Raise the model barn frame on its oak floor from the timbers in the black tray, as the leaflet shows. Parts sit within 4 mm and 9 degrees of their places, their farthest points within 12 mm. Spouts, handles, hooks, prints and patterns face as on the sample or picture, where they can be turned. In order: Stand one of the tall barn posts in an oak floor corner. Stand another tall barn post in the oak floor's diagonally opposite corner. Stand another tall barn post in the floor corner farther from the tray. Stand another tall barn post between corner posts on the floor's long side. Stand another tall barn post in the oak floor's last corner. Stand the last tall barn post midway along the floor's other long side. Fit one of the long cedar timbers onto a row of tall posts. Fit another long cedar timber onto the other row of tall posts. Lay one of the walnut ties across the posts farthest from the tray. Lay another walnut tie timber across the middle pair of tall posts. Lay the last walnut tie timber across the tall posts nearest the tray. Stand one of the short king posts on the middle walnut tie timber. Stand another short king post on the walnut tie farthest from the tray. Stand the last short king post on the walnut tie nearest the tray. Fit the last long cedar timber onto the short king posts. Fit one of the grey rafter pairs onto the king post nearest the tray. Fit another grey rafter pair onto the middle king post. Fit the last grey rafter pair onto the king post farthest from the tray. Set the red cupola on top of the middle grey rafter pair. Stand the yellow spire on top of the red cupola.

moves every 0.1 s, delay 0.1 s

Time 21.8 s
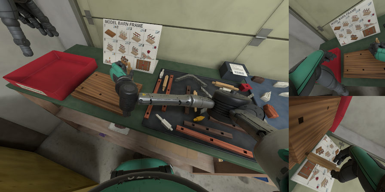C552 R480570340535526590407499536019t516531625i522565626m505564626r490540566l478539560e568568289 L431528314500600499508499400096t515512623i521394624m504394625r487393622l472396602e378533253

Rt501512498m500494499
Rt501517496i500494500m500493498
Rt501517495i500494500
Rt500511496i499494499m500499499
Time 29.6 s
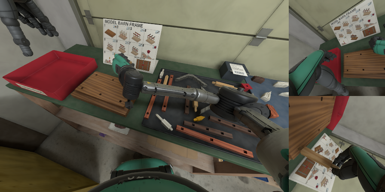C552 R482565344534530589407499536005t514535625i521556627m503555626r490540566l478539560e571565290 L431528314500600499508499400096t515512623i521394624m504394625r487393622l472396602e378533253

R497500494
R498500494
R498501495
R498502496
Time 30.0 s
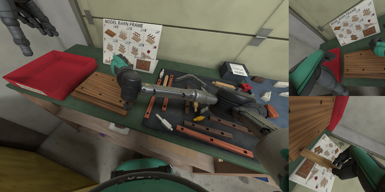C552 R481565342534530589407499536006t514535625i521555627m503555625r490540566l478539560e569566290 L431528314500600499508499400096t515512623i521394624m504394625r487393622l472396602e378533253

R499504497
R500505499
R500506500
R500508500t501507499m501503500
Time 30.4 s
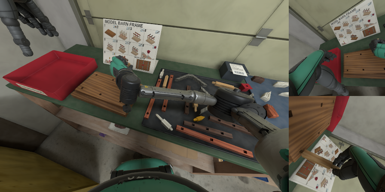C552 R481566341534530589407498536006t511534625i521555626m504555625r490540566l478539560e569566290 L431528314500600499508499400096t515512623i521394624m504394625r487393622l472396602e378533253

R500510500t503512497m501505500
R501511501t506517496m502507500
R501513501t508521494m501504500
R502515502t509524492m500499500
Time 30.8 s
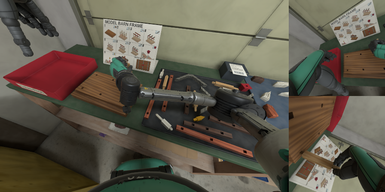C552 R480567341533529590407497536007t511536625i521556627m505559625r490540566l478539560e569567290 L431528314500600499508499400096t515512623i521394624m504394625r487393622l472396602e378533253

R501499502t509522491m499497500
R502498502498500499500
hold
Rt499496501m499491498
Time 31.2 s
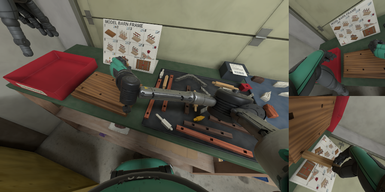C552 R480567341533530589407498535005t516542624i522561628m504562627r490540566l478539560e569567290 L431528314500600499508499400096t515512623i521394624m504394625r487393622l472396602e378533253

Rt499493501
Rt498492501
R502500500t499498500i500493498
R503501499500498501500t500507498i500494498m500496499
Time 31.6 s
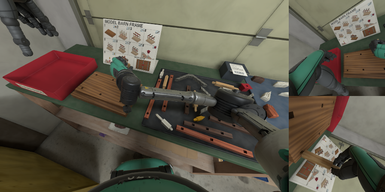C552 R480567341533530589406498535007t515532626i521554626m503555625r490540566l478539560e569567290 L431528314500600499508499400096t515512623i521394624m504394625r487393622l472396602e378533253

R504501498501494502500t501515496
R505502497502492503500
R505504497502493502500t500509498
R503506498t500514498
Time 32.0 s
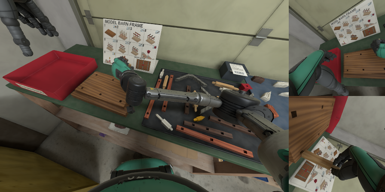C552 R481567341527529592404495529006t515534625i521554626m503554625r490540566l478539560e574567288 L431528314500600499508499400096t515512623i521394624m504394625r487393622l472396602e378533253

R501508500t501517497i500493498
R500509500t501519495
R500511501t502524492
R500514501t501520493i499491497m501494498
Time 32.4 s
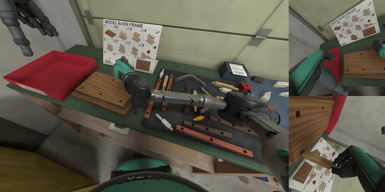C552 R482567340523527593404493526005t514536626i521556627m503556626r490540566l478539560e577568287 L431528314500600499508499400096t515512623i521394624m504394625r487393622l472396602e378533253

R501516501
R501517501
R501517502
R501517503
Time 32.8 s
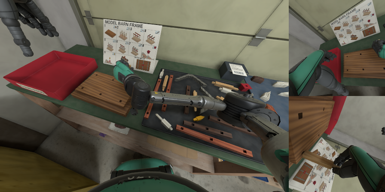C551 R482569340523527594404493526005t512537625i520557627m503557627r490540566l478539560e577568287 L431528314500600499508499400096t515512623i521394624m504394625r487393622l472396602e378533253

R501517502
R501516502
hold
R501515502
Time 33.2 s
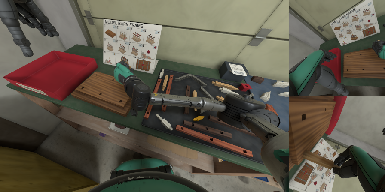C551 R482570340523526594404492526005t512538625i520557627m503558627r490540566l478539560e577569286 L431528314500600499508499400096t515512623i521394624m504394625r487393622l472396602e378533254

Rt502504498
Rt503503497
R501501502499500499500t503502497
R501501502498500499500t504507496
Rt504513495
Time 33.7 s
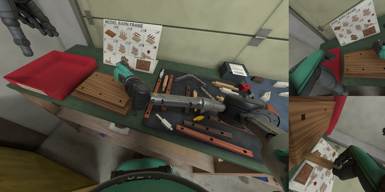C552 R482570340523526594404492526006t513534625i520555627m503555627r490540566l478539560e577569286 L431528314500600499508499400096t515512623i521394624m504394625r487393622l472396602e378533253

Rt504519495i500494498
hold
hold
R500503500498500499500
